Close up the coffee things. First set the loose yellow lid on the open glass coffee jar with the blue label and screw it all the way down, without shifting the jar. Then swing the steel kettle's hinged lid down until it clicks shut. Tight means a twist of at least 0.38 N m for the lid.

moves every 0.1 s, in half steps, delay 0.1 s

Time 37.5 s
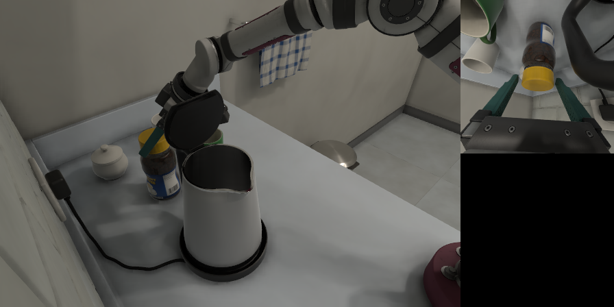C539 R452597384440579512479500402080

R499498494500430500500
R499498494501420502500
R500498496501428502500
R501500497498446501460
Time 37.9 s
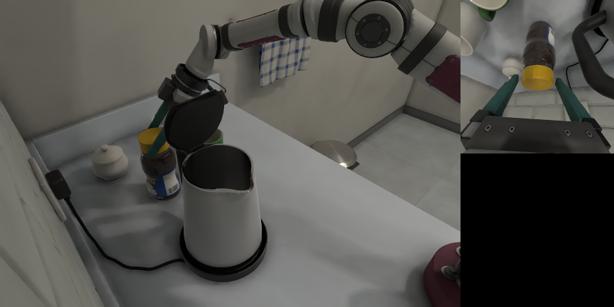C539 R452597383441579483527500404080

R504502498498470501460
R502502499500488500460
R500500500500498500460
R498500501500500500490
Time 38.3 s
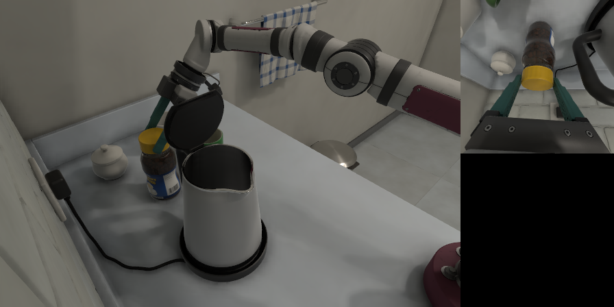C539 R452597383445579472545500411065

R498500501501502502490
R500500500500502500490
R500500500500500500500
hold
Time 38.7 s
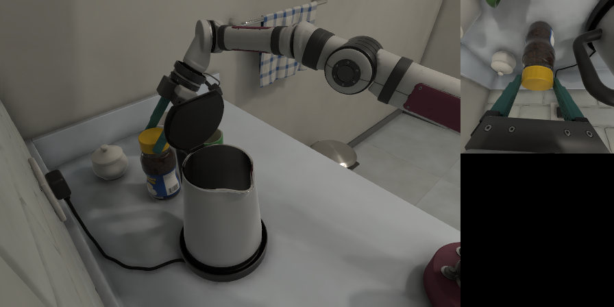C539 R452597383445579472545500411065

hold
hold
R499510498
R499518498499502498500
R498522496498504496500
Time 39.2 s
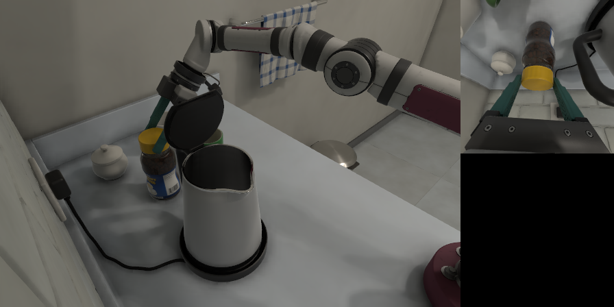C539 R452597383445579472545500411065

R498524496498510496500
R499524498499522498500
R501526497499532498500
R502526499500542496500
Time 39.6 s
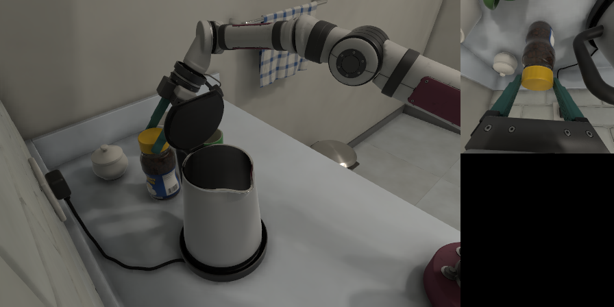C539 R452597383442578478535500406065

R503526501500550496500
R504526503500552496500
R504526503499550494500
R505526502497542495500
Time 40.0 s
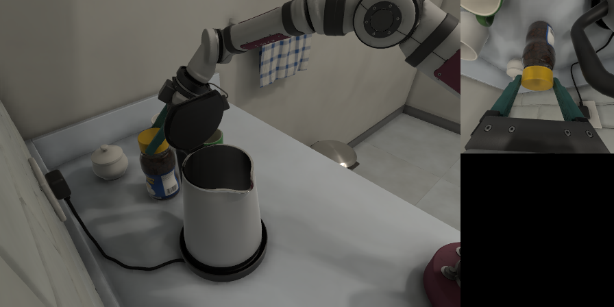C539 R452597384438578499502500400065

R505524502498532496500
R504514503500518496500
R503504501501508497515
R501502502
